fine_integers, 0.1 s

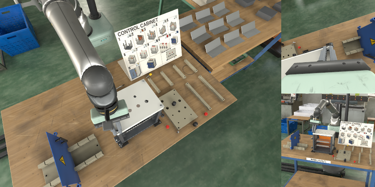R 792 -85 239, 37 -8 -93, -20 -98 0, 10. Base. Camera 935 -81 750, -40 26 -88, 52 86 2
79228,-8480,23932,30304,-3090,5891,951,0,0,0

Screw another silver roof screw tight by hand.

79169,-8520,23932,28964,-7529,5630,6,-3,0,0
